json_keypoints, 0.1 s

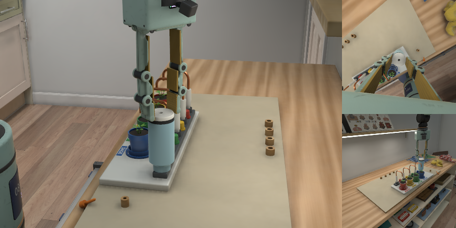R 491 -308 1049, 0 0 -100, -87 -48 0, 52. Base. Camera 348 -1257 1412, 16 91 -37, 98 -17 -1
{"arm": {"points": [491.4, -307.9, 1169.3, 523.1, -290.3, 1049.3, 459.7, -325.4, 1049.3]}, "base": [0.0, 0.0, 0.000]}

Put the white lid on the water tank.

{"arm": {"points": [490.4, -307.7, 1168.3, 527.6, -287.8, 1048.5, 455.2, -327.9, 1048.0]}, "base": [0.0, -0.1, 0.000]}
